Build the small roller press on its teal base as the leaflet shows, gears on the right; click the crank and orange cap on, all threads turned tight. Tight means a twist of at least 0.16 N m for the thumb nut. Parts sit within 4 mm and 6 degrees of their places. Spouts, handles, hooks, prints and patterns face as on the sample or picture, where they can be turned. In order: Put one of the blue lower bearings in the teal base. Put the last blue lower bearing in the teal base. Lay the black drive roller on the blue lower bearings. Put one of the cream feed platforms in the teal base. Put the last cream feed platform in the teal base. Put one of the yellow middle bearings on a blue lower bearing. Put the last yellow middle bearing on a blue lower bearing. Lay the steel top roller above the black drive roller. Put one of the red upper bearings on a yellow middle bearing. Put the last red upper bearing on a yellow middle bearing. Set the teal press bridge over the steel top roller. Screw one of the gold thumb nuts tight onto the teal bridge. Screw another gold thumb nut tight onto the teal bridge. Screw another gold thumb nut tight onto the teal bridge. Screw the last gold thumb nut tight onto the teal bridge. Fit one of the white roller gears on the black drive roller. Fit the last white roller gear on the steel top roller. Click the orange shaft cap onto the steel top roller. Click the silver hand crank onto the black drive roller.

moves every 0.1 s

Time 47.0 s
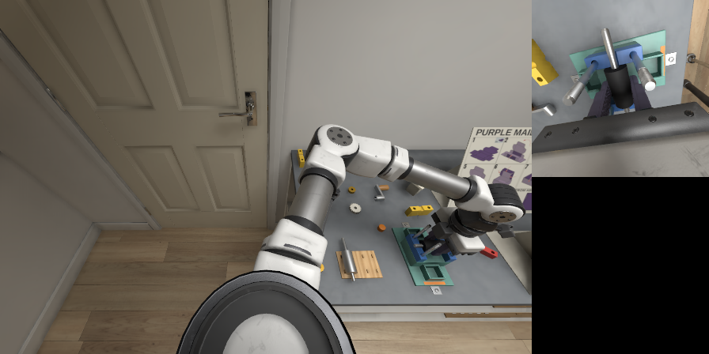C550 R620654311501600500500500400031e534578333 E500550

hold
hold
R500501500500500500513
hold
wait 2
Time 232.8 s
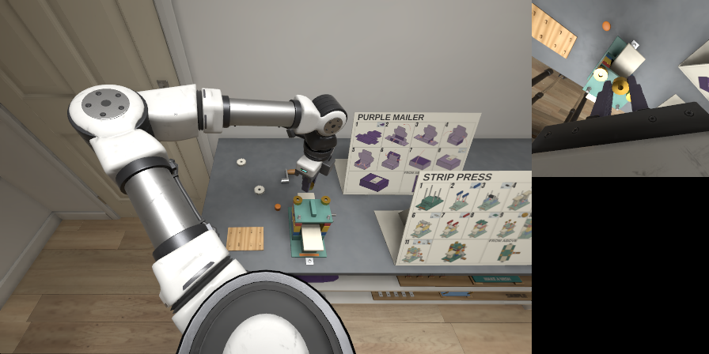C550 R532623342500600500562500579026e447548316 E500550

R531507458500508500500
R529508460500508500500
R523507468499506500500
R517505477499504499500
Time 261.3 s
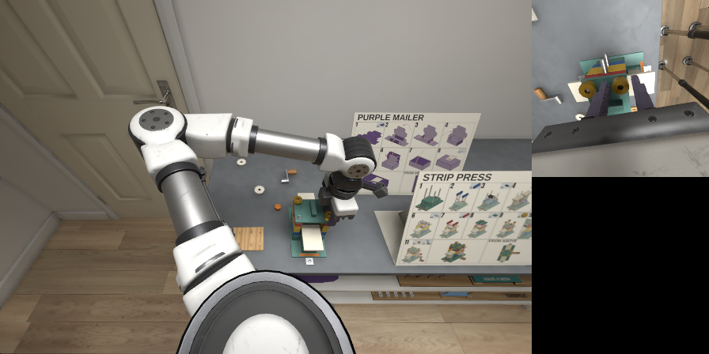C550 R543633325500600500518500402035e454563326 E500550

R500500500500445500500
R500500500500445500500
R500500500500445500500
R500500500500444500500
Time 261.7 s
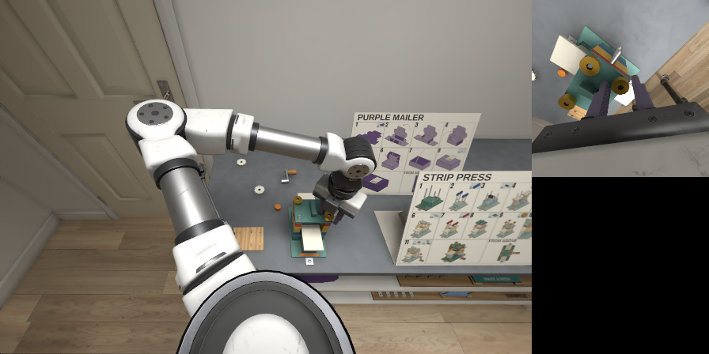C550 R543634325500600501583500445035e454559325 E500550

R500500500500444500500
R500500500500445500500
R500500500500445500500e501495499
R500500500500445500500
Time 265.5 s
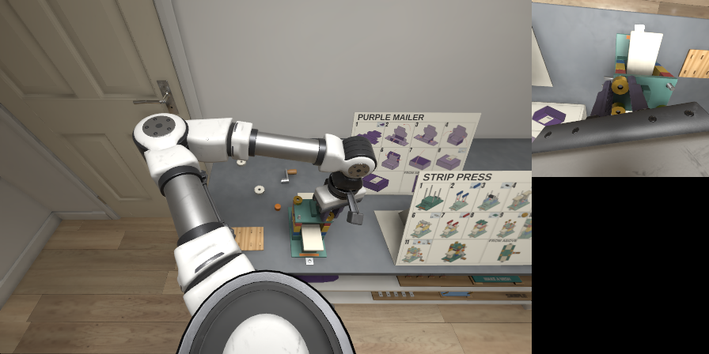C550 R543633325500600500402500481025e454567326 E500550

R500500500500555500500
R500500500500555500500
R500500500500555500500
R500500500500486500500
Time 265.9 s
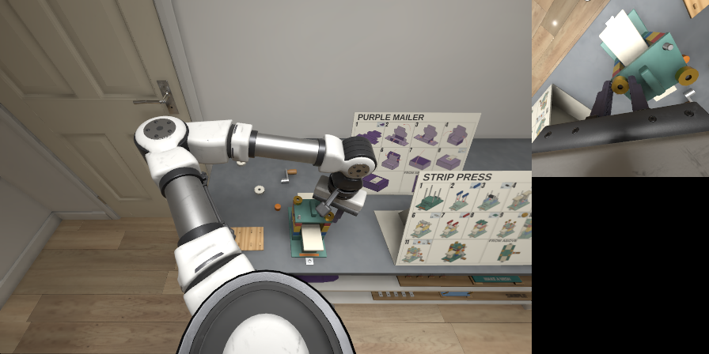C550 R543633325500600500412500548026e453569326 E500550

hold
hold
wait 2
R500500500500500500510
hold
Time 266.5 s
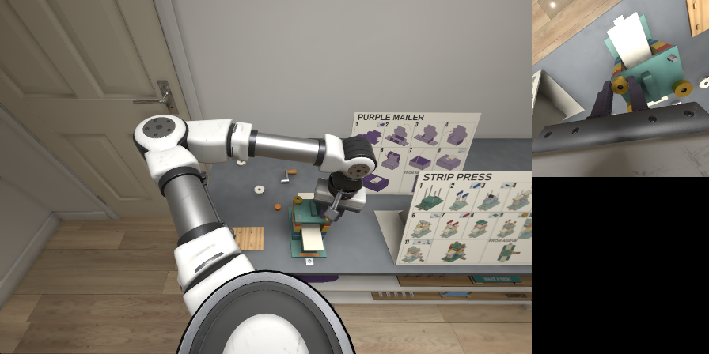C550 R543633325500600500404500528025e454568326 E500550

hold
hold
hold
hold
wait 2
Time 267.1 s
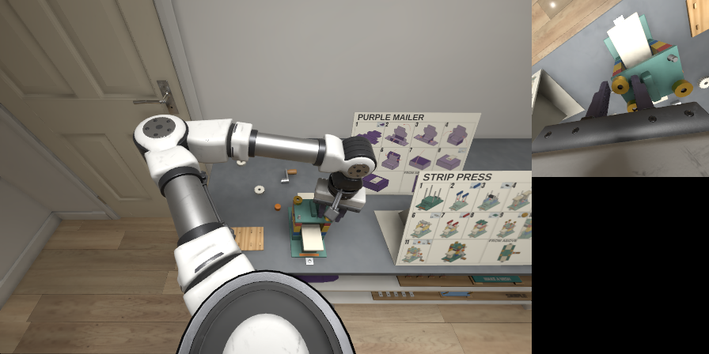C550 R543633325500600500404500528035e454568326 E500550

R500488500
R500478502500499500514
R501477511501492499500
R502483524502482498500
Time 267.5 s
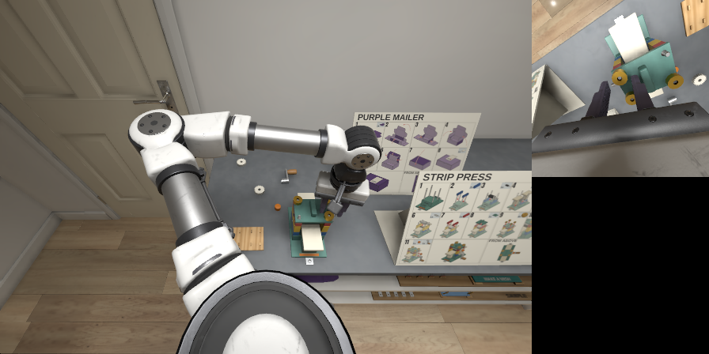C550 R543628326500600500403500526035e453564326 E500550

R504489540504471497500
R505493552505462496500
R505494559506458495500
R505494560506457494500e509500505
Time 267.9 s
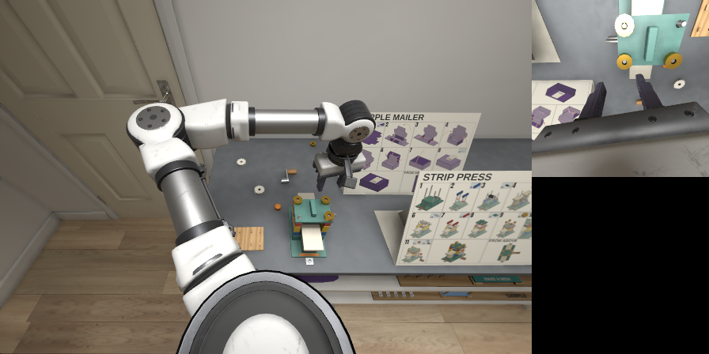C550 R545623347504600508404506473049e455561326 E500550

R505495554505461493500
R504496548504466493500
R504496544504469494500
R504496543504469493500
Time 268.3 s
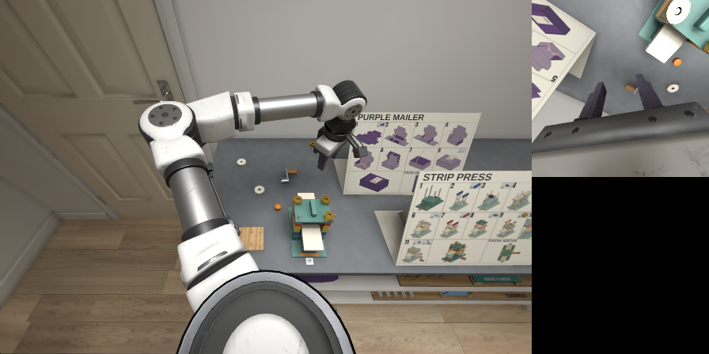C550 R547621368506598517431516429049e459562328 E500550

R505496548504466491500
R505497553504463490500
R504498549503465490500
R504500542503469490500
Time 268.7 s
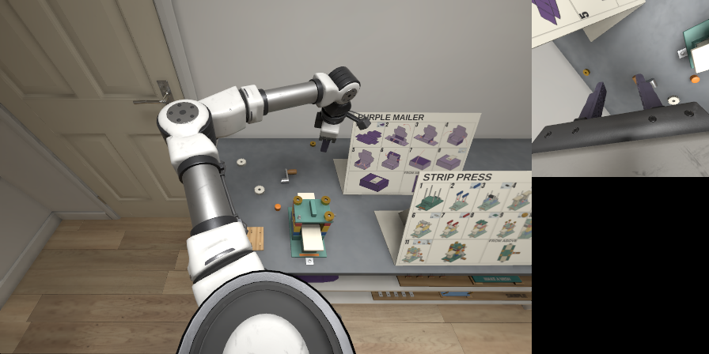C550 R549620389509597525478526406049e465563331 E500550

R504503540503470489500
R504509542502468488500
R504518546502464485500
R505527548502460483500
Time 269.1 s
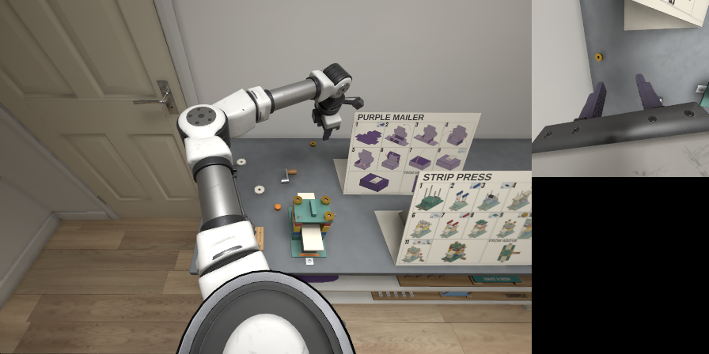C550 R551623407512594532529528408049e471568335 E500550

R504535547502459481500
R505539544502459480500
R504541540502461481500
R504538536502465482500
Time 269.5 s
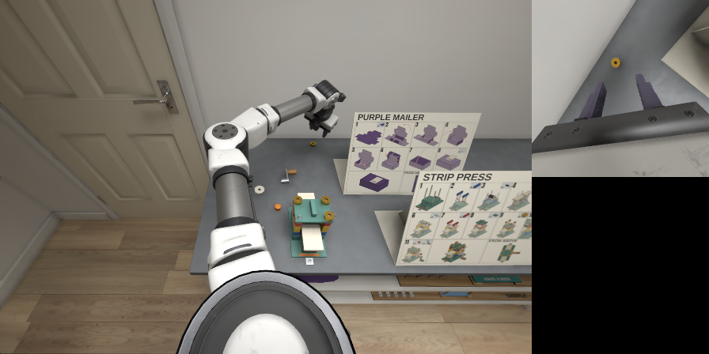C550 R553639425515590542581513443049e480581337 E500550

R502531528501472486500
R501521519501480490500
R501511509501490495500
R501504503501497498500
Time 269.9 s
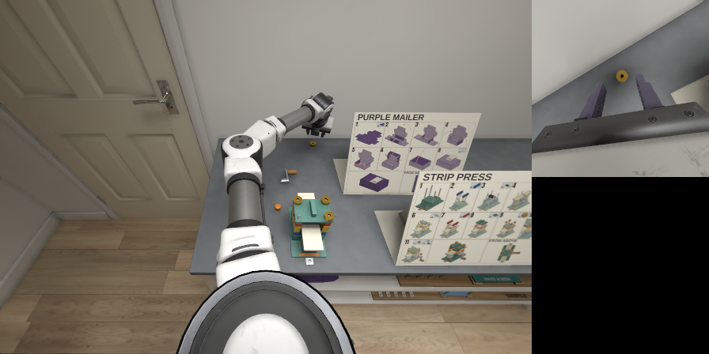C550 R553649434515587547595500470049e487588338 E500550

hold
hold
R501508502
R501517504
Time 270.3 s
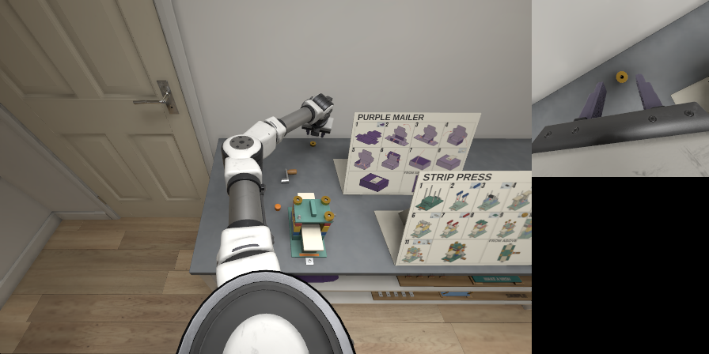C550 R553650435515587548595500470049e487589338 E500550

R501523505
R501525506
R502523506
R502522506
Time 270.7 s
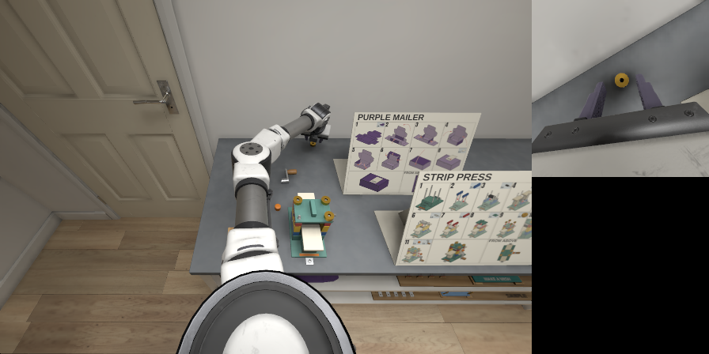C550 R554660437515587547595500470049e492594338 E500550

R502519505
R501517504
R501510503
hold
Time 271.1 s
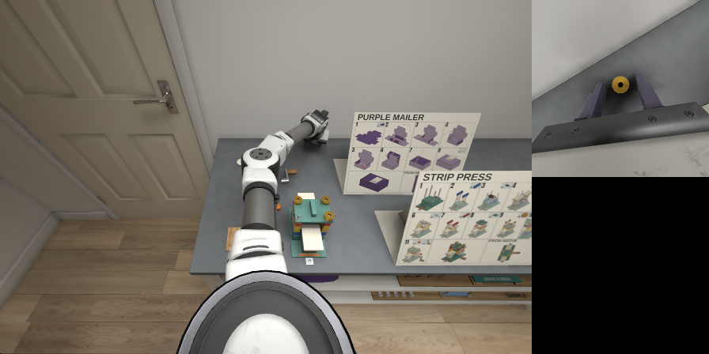C550 R554667439515587547595500470049e497597337 E500550

R500500500
hold
R500500500500500500460
R500501500500500500460
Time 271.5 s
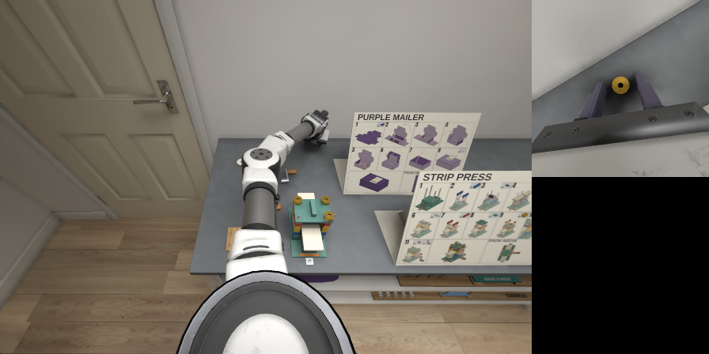C550 R554667439515587548595500470049e497597337 E500550

R501501499500500500460
hold
R500501500
R499501500500500500466
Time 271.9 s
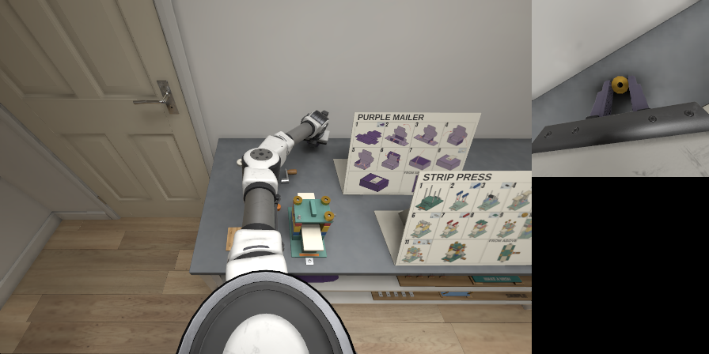C550 R554667439515587548595500470026e497597337 E500550

R500501500
hold
hold
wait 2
R499490497
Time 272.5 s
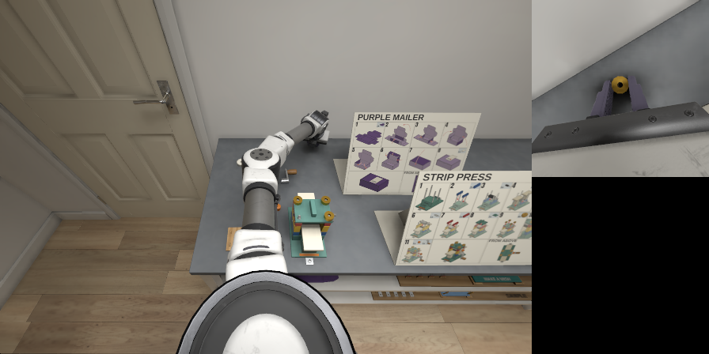C550 R554667438515587548595500470026e497597337 E500550

R498478493
R496466488500502501500
R494462481499506501500
R491463469498513502500
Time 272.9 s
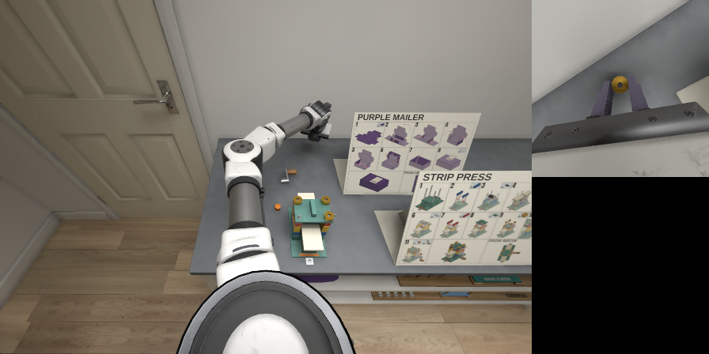C550 R553655434516587547594501467026e486591338 E500550

R488467458497519502500e450487491
R485469452496523503500e450489487
R484471449495526504500
R485472447495527504500
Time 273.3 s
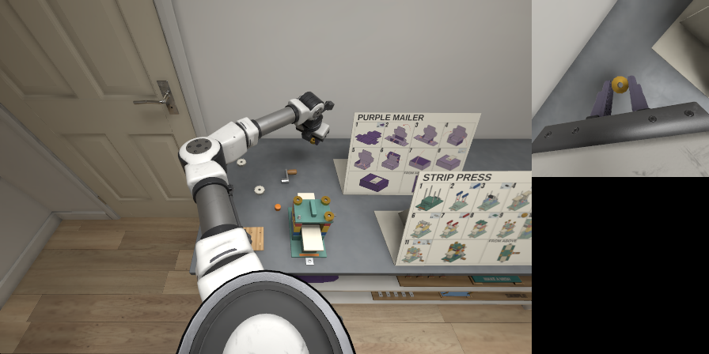C550 R546640412526590535576503435026e466585333 E500550

R485473446495527503500
R484474446496526502500
R483477445496527502500
R483480444497527502500
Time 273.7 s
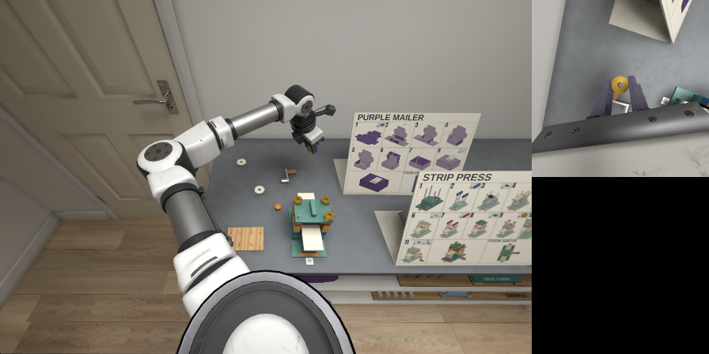C550 R539630389533592519546502411026e450581325 E500550

R483482443497527500500
R482485441497528499500
R482489441498528498500
R483493444498526497500
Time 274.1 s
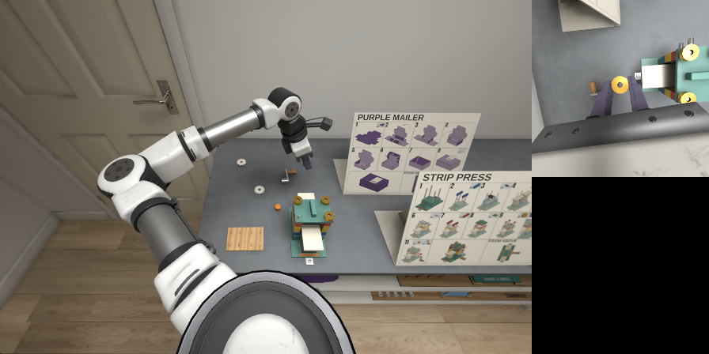C550 R532624365539592503509499400026e437581314 E500550

R484495448498524497500
R485498450498523496500
R485499450499522495500e482519474
R483500447499524495500
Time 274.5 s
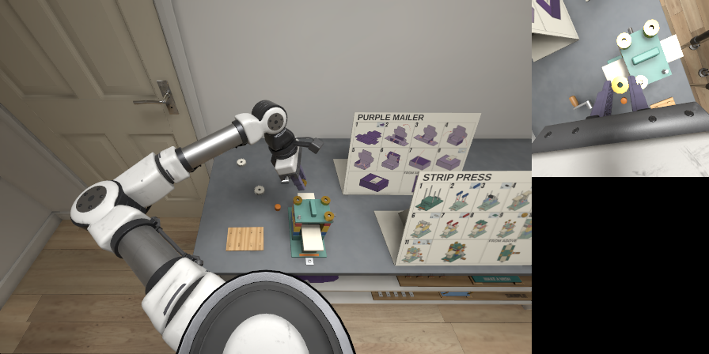C550 R525623343543590489477499403026e427587303 E500550

R483502446499525495500
R486505456499522495500
R491508470499517495500
R495507485499510497500
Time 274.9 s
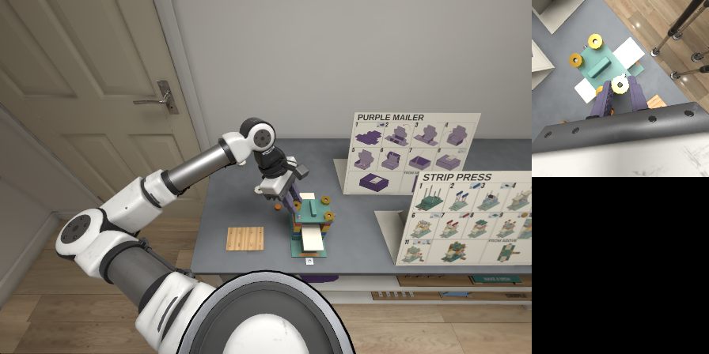C550 R520626327544587476450501413026e422594293 E500550

hold
hold
hold
R501500500
R503501499
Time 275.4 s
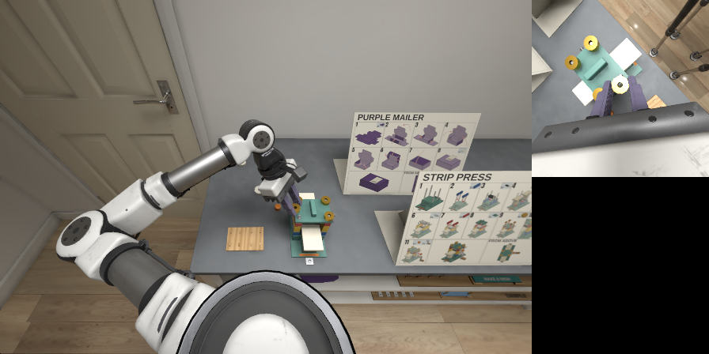C550 R520626327543587475449500414026e422595292 E500550

R504503498
R504503497
R504503497
R504503497
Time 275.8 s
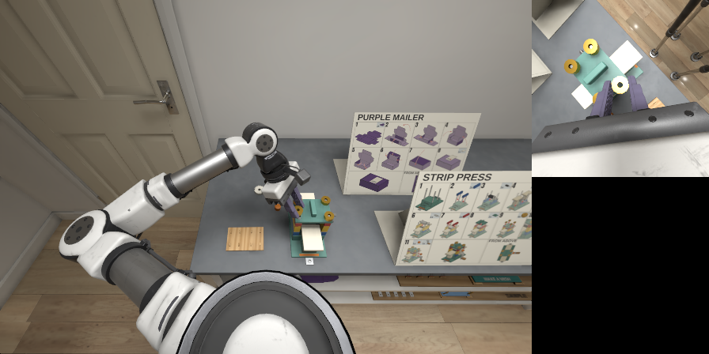C550 R522627325543586475449500414026e422596293 E500550

R504504497
R504504498
R503504499
R502505499
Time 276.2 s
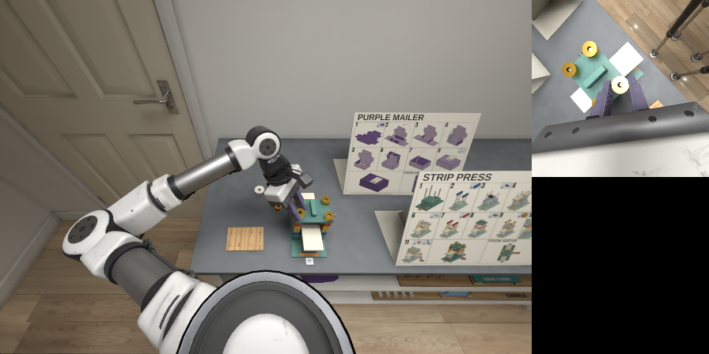C550 R523629325543587475449500414026e423597293 E500550

R501506500
R500506500
R500506500
R500506500
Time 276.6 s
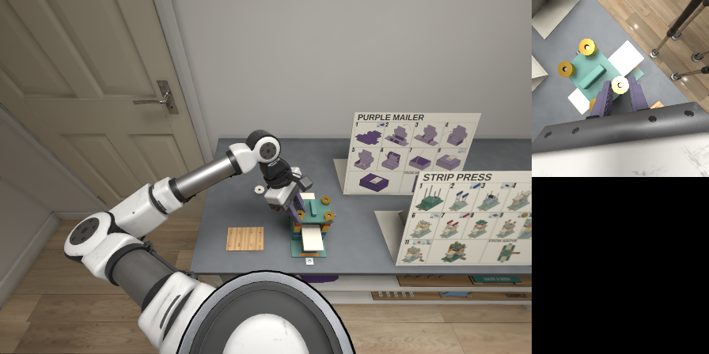C550 R523631324544586475449500414026e423598293 E500550

R500506500
R500500500
hold
hold
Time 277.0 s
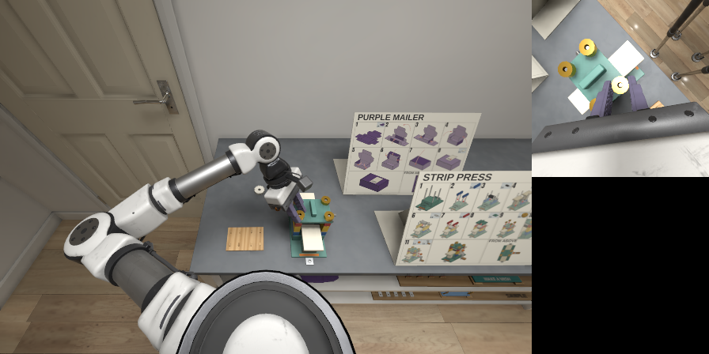C550 R523631324544586475449501414026e423598292 E500550

hold
hold
hold
R500500500500500500512
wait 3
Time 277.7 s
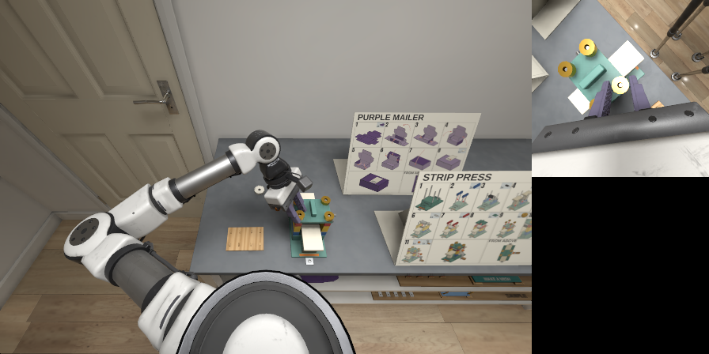C550 R523631324544586475449501414037e423598292 E500550

hold
hold
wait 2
R500500500504500507500
R500501500508500514500
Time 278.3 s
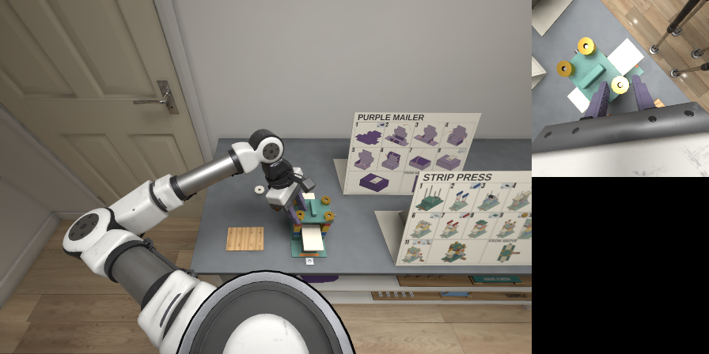C550 R523631324540588477449500414038e423596294 E500550

R500500500512500519500
R500500500513499521500
R500500500511494521500
R499500500508486518500
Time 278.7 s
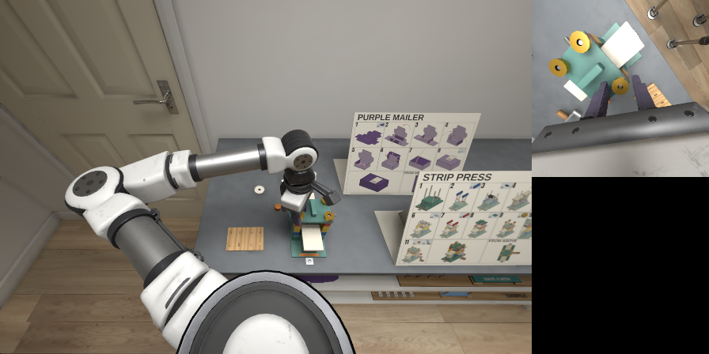C550 R523632325510599495454500411038e429580305 E500550

R499500500505475513500
R499500500502466508500e510486511
R500500500501460504500
R500501500500457502500
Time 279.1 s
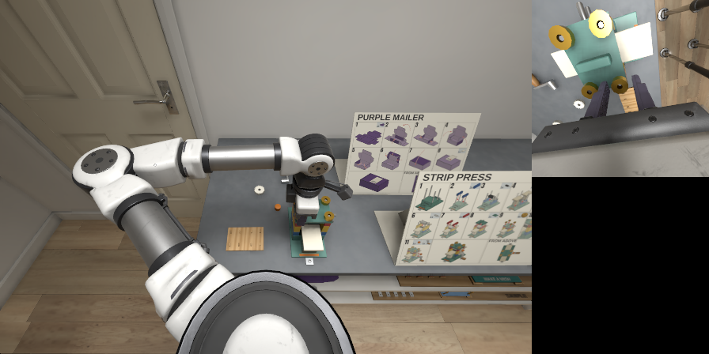C550 R523632325500600501504501400038e434572311 E500550

R500501500500456501500
R500501500500455500500e500499500
R500501500500455500500
R500500500500455500500
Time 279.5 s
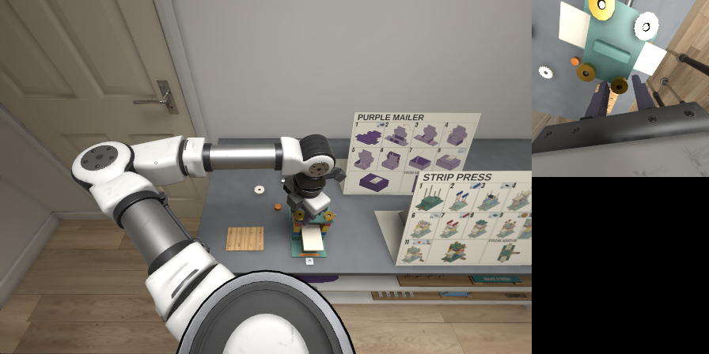C550 R523632325500600500564500423038e434571311 E500550

R500500500500455500500
R500500500500455500500
R500500500500455500500e501498500
R500500500500455500500
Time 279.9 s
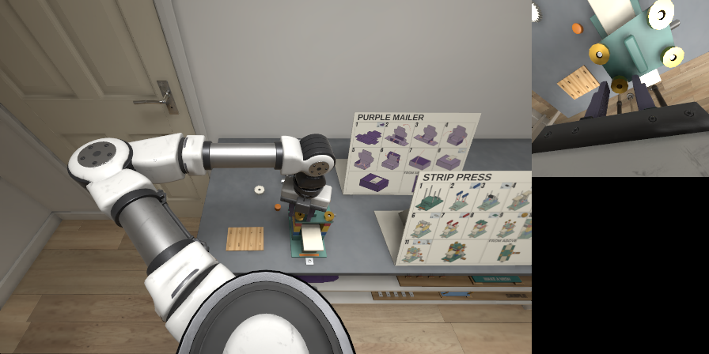C550 R523632325500600500598500478038e434569311 E500550

R500500500500455500500
R500500500500455500500
R500500500500455500500e499497499
R500500500500455500500
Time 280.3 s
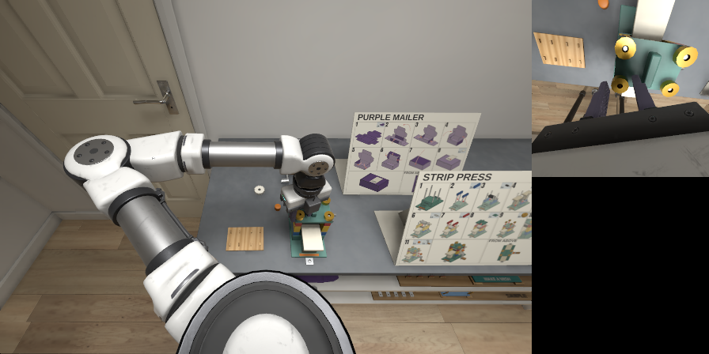C550 R523632325500600500590500543038e434567311 E500550

R500500500500457500500
R500500500500461501500
R500500500500468500500
R500500500500476500500e500500500
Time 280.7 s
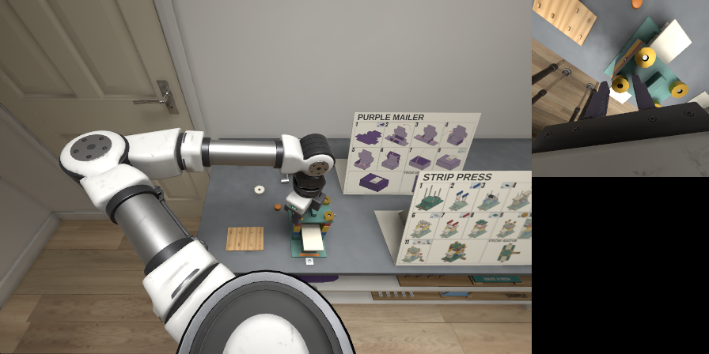C550 R523632325500600500560500580038e434565311 E500550

R500500500500487500500
hold
hold
R499500501
R498500502500500500500
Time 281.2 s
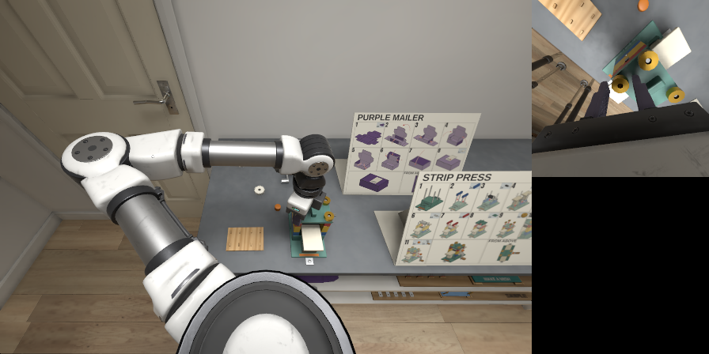C550 R523632325500600500551500586038e434565311 E500550

hold
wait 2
R500500500500500500483
hold
hold
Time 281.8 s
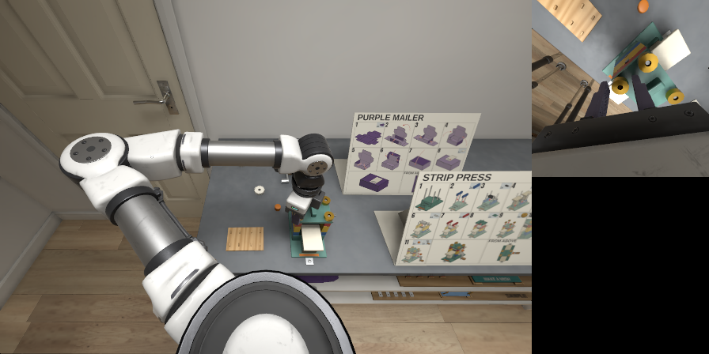C550 R523632325500600500551500586031e434565310 E500550

hold
hold
hold
R500500500500512500493
R500500500500533500504
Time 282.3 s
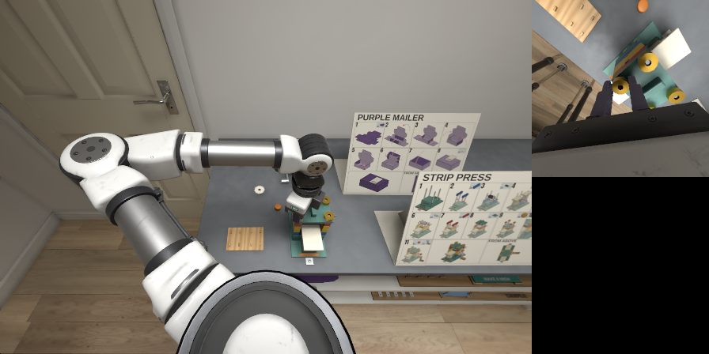C550 R523632325500600500556500583026e434565310 E500550

R500500500500548500500
R500500500500553500500
R500500500500554500500
R500500500500555499500e500509500
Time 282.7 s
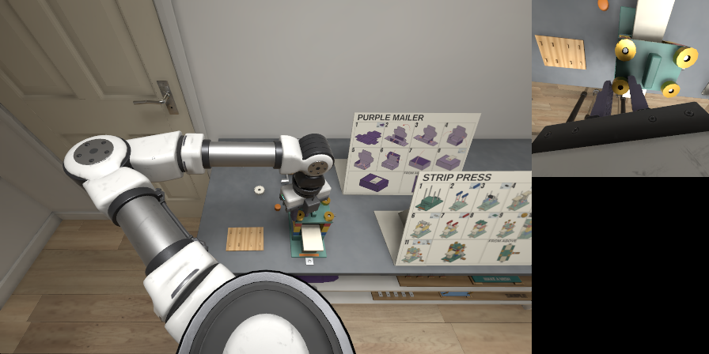C550 R523632325500600500594500533026e434567311 E500550

R500500500500555499500
R499500499500554500500
R499500499500554500500
R499500500500554500500
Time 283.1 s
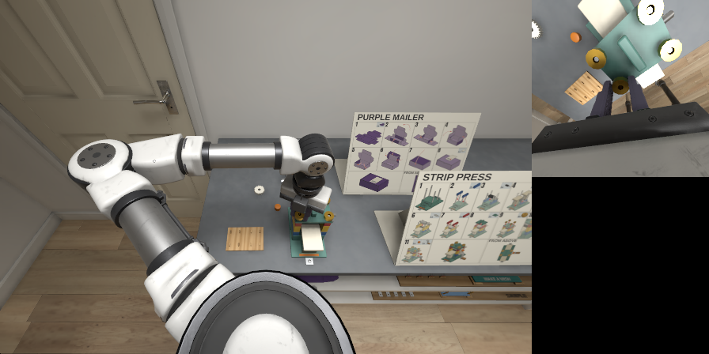C550 R523632325500600500585500447026e434569311 E500550

R499500500500554500500
R499500500500554500500e499508500
R499500500500555500500
R498500500500555500500
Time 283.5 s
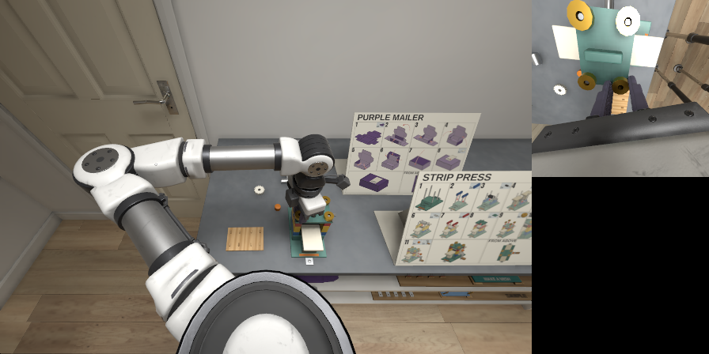C550 R523632325500600500522500402026e434572311 E500550

R498500500500554500500
R498500501500554500500
R498500501500554500500
R498500501500554500500
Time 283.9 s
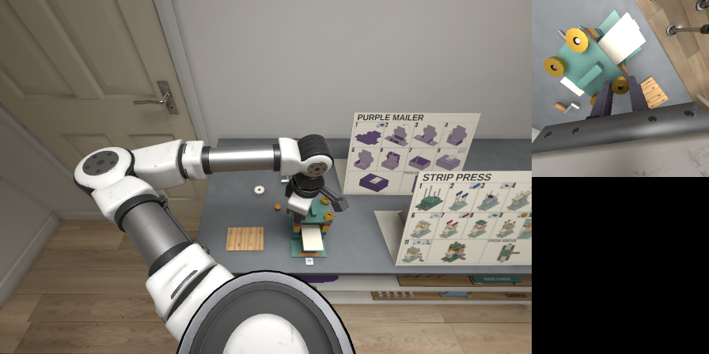C550 R523632325501600500454500411026e433574311 E500550

R498500501500554500500e500507500
R499500501500554500500
R499500501501554500500
R499500501501554500500
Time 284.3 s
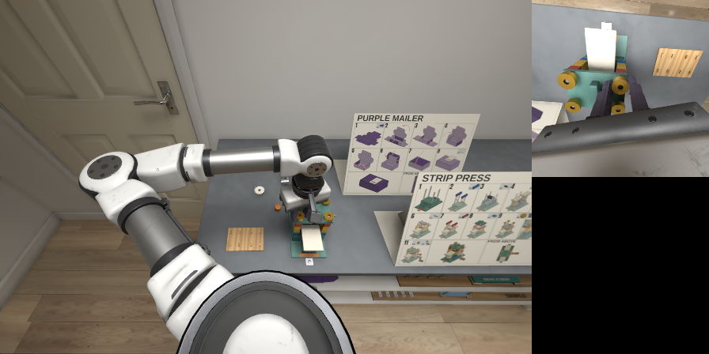C550 R523633325501600499405500470026e434576311 E500550

R499500501501555500500
R499500501500555500500e500505500
R499500501500554500500
R500500501500554500500
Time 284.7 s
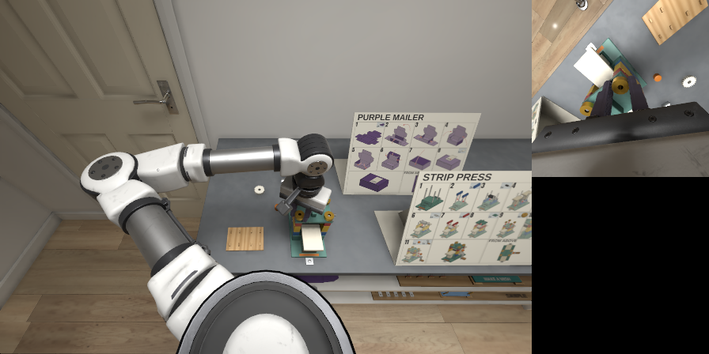C550 R523632325500600499417500556026e434577311 E500550

R500500501500542500510
R500500501500521499509
hold
hold
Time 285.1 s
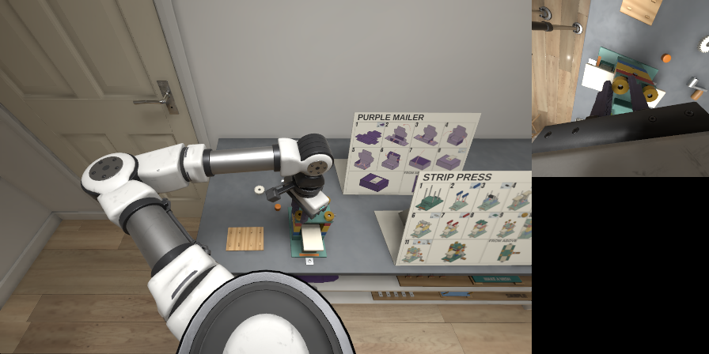C550 R523632325500600499444501583033e434577311 E500550

R500500500500500500500
hold
R500500500500488500500
R500500500500466500500
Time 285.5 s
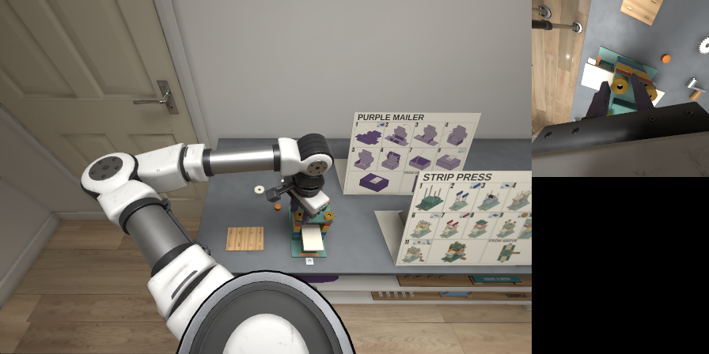C550 R523632325500600499439501579035e434577311 E500550

R500500500500451500500
R500500500500446501500e501499501
R500500500500445501500
R500500500500445500500
